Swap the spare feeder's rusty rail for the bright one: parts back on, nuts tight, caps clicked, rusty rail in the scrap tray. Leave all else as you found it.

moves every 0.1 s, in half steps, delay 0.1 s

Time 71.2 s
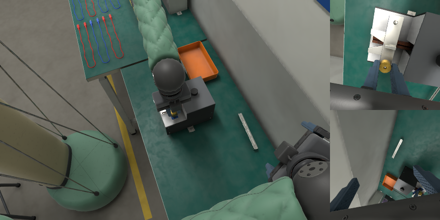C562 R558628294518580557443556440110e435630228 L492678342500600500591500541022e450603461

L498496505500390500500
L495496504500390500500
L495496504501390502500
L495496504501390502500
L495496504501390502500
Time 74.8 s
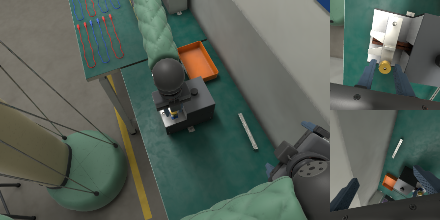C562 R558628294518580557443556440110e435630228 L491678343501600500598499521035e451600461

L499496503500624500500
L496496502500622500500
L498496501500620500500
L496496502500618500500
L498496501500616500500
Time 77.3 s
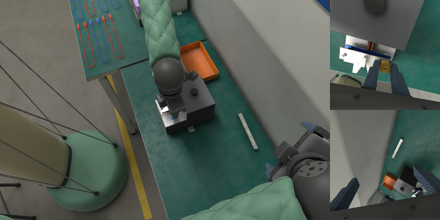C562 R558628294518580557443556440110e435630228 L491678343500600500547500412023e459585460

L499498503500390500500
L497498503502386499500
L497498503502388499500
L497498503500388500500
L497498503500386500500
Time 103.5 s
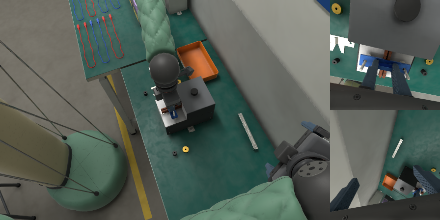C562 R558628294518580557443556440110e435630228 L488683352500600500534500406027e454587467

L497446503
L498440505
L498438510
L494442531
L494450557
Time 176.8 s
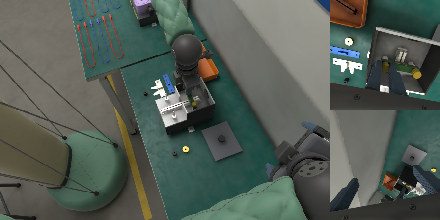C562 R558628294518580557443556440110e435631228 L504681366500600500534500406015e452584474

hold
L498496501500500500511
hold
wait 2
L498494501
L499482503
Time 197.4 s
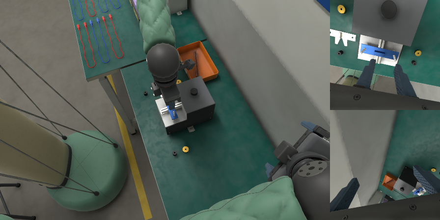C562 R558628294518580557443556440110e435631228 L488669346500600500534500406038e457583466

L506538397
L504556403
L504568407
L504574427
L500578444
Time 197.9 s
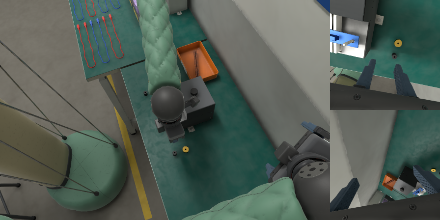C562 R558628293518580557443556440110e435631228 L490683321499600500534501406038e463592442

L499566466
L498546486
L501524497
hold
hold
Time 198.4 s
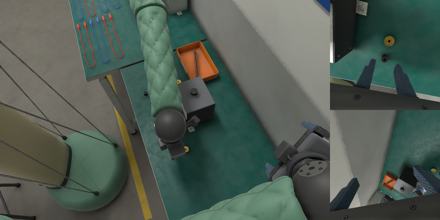C562 R558628294518580557443556440110e435631228 L491696314499600500534500406038e462600431

hold
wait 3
L497498503
hold
hold
hold
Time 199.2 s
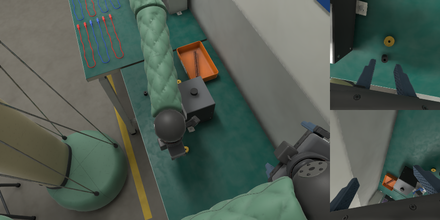C562 R558628294518580557443556440110e435631228 L491696314500600500534500406038e462600431

L496506502500500500488
L496516502
L496530502
L496538502
L496536502
L497526503
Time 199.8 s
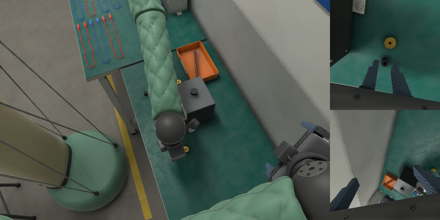C562 R558628294518580557443556440110e435631228 L490702314500600500534500406026e460603429

L499510503
L499502503
hold
hold
L498496501499500498474
hold
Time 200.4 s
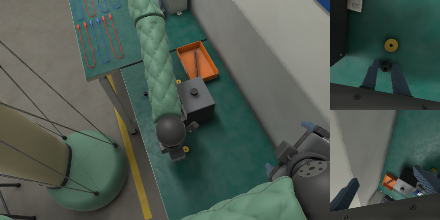C562 R558628294518580557443556440110e435631228 L490706314500600500534500406026e460605429

hold
hold
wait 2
L499490503
L499478503
L498458505
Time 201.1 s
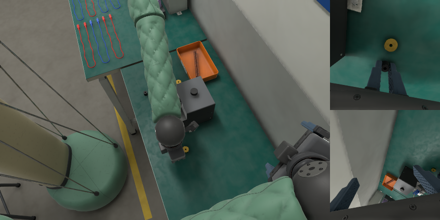C562 R558628294518580557443556440110e435631228 L490705314500600500534500406015e460605429

L497436512
L498418527
L499408544
L498410562
L500414572
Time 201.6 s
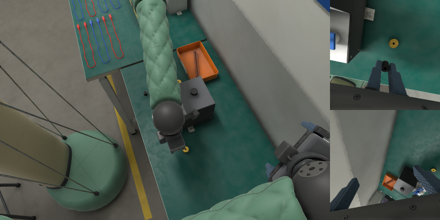C562 R558628294518580557443556440110e435631228 L491689319501600500534500406015e462596437

L501422578
L501434578
L499454570
L500470556
L499492538
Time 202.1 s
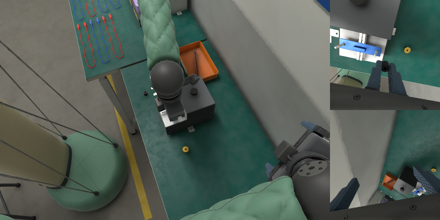C562 R558628294518580557443556440110e435631228 L491671338501600500534499406015e460585457

L499510518
L499516507
hold
L496500502500502500500
hold
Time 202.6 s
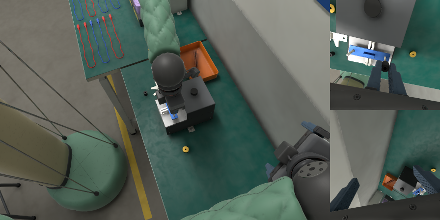C562 R558628293518580557443556440110e435631228 L492673343500600500534500406015e459584460

hold
hold
L498502501
L498506501
L496508502
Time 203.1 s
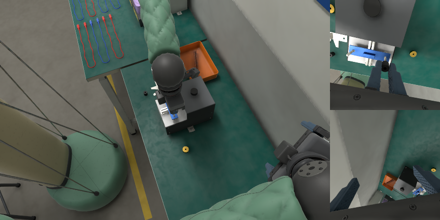C562 R558628294518580557443556440110e435631228 L492673343500600500533500406015e459584460

L496508502
L496508502
L498508501
L498510501
L496510502
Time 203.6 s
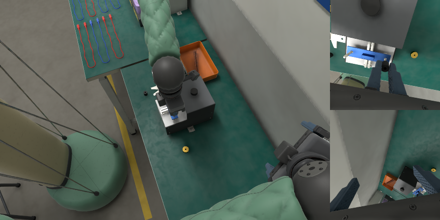C562 R558628294518580557443556440110e435631228 L492676343500600500533500406015e458586460

L496510502
L499508503
L499508503
L499508503
L496510502
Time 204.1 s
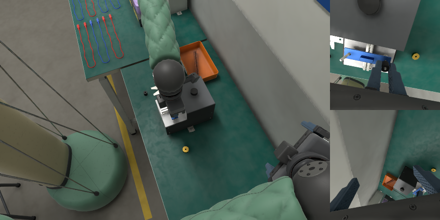C562 R558628294518580557443556440110e435631228 L491679343500600500533500406015e458587459

L496510502
L498510501
L498508501
L498506501
hold
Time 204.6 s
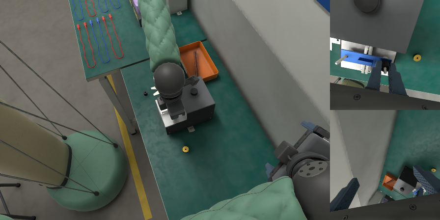C562 R558628294518580557443556440110e435631228 L491682343500600500533500406015e458589459

hold
L496500502500500500511
hold
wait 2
L499492503
L499478503
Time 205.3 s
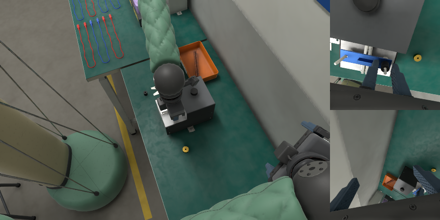C562 R558628294518580557443556440110e435631228 L491683343500600500533500406026e458589459

L497462503
L493444505
L488436512
L477448527
L459474548
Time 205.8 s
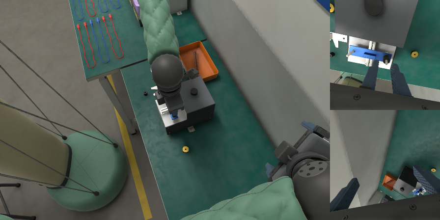C562 R558628294518580557443556440110e435631228 L491673344500600500533500406026e458584462

L444502567
L436528579
L429550584
L433558578
L436566575
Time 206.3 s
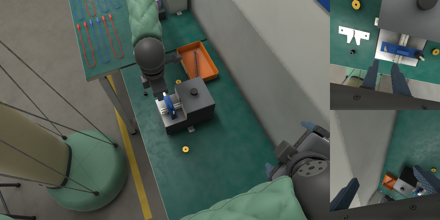C562 R558628294518580557443556440110e435631228 L477675360500600500533500406026e449584478

L439568571
L442566568
L450556556
L463542542
L476526525
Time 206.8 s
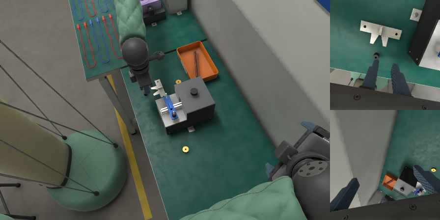C562 R558628294518580557443556440110e435631228 L463692378500600500533500406026e435590492

L489508511
L495502504
hold
hold
hold
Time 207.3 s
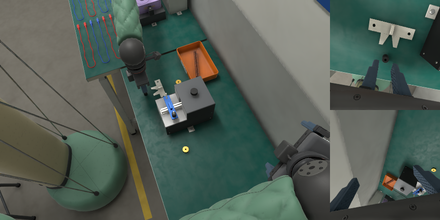C562 R558628294518580557443556440110e435630228 L460696381500600500533500406026e432592494

hold
L497498499
hold
L497498499
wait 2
L498506501
L498518501
L498532501
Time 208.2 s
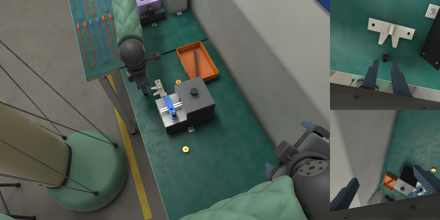C562 R558628294518580557443556440110e435630228 L460697381500600500533500406026e432592494

L498540501
L498536501499498498500
L498526501
L498512501
L498502501
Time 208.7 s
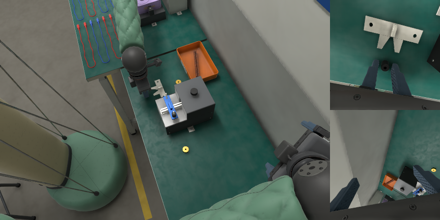C562 R558628294518580557443556440110e435630228 L460706381500600500534500406026e431597492

hold
hold
L497498499500500500474
hold
hold
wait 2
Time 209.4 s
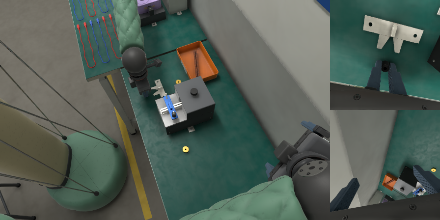C562 R558628294518580557443556440110e435630228 L460706381500600500534500406015e431597491

hold
L498494501
L498484501
L500470500
L505446496e517472499
L512424488
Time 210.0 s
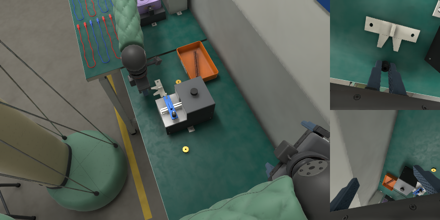C562 R558628294518580557443556440110e435630228 L460702381500600500534500406015e432596492

L529410477
L543410464
L556414457
L560422453
L564432451
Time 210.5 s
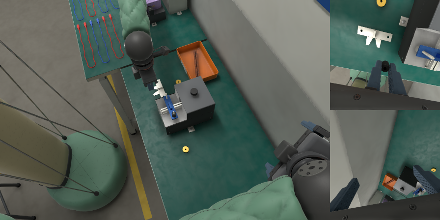C562 R558628294518580557443556440110e435631228 L471680373500600500534500406015e439586489

L563442449
L554462458
L537482469500502500500
L519502483
L507514497
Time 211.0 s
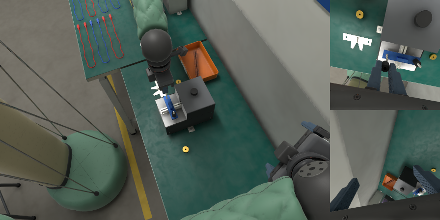C562 R558628294518580557443556440110e435631228 L484671362500600500533500406015e449581479

L499512503
L496504502
hold
hold
hold
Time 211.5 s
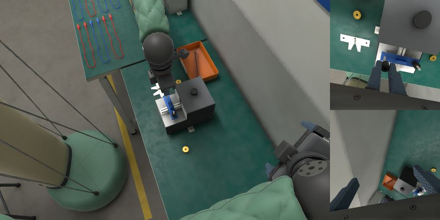C562 R558628294518580557443556440110e435631228 L485673361500600500533500406015e450582478

L496500502
L496502502
L497506503
L499508503
L497510503
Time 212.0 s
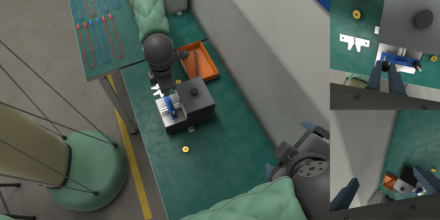C562 R558628294518580557443556440110e435631228 L485674361500600500533500406015e450583478

L498510501
L498510501
L498508501
L497508503
L496508502
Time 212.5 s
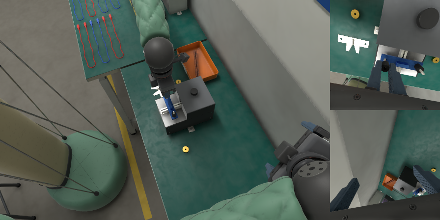C562 R558628294518580557443556440110e435631228 L485677361500600500533500406015e449585477

L496510502
L498510501
L498510501
L498510501
L497510503
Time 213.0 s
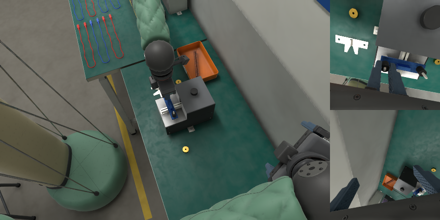C562 R558628294518580557443556440110e435631228 L485680361500600500533500406015e449586476

L497510503
L499508503
L498502501
hold
hold
hold
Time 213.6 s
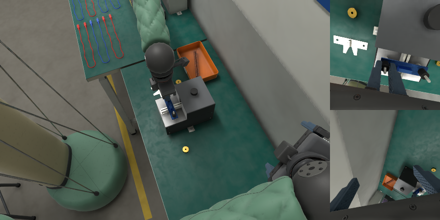C562 R558628294518580557443556440110e435631228 L485682361500600500533500406015e449587476

L496500502500500500511
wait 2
L499496503
hold
L498486501
L498472501
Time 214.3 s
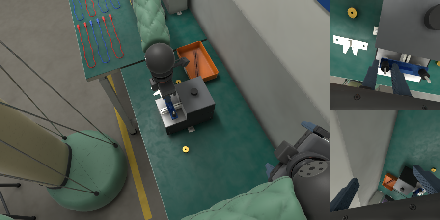C562 R558628294518580557443556440110e435631228 L485683361500600500533500406026e449587476

L497456503
L496444506e509470505
L491452519
L486468534
L478504555
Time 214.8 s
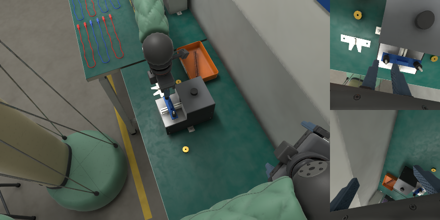C562 R558628294518580557443556440110e435631228 L484673363500600500533500406026e449581479

L475532569
L471560575
L472574573
L477578564
L479576552
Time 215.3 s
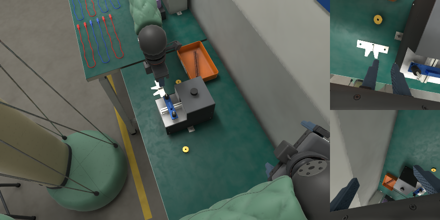C562 R558628294518580557443556440110e435631228 L479682379500600500533500406026e439583491

L485558530
L492542517
L498520505
hold
hold
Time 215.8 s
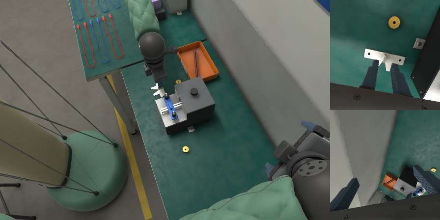C562 R558628294518580557443556440110e435631228 L476696387500600500533500406026e434589494

hold
L498506501
L498518501
L498532501
L498538501
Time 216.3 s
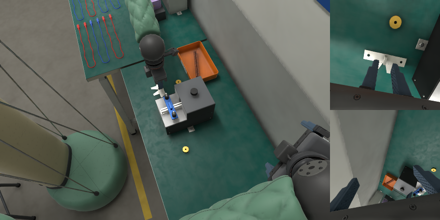C562 R558628294518580557443556440110e435631228 L476699387500600500533500406026e434590493

L498536501
L498526501
L496512500
hold
L498498501
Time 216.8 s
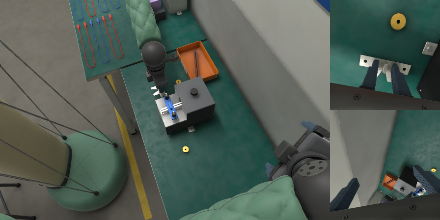C562 R558628294518580557443556440110e435631228 L476706387500600500533500406026e433594491

hold
hold
hold
L498498501500500500474
hold
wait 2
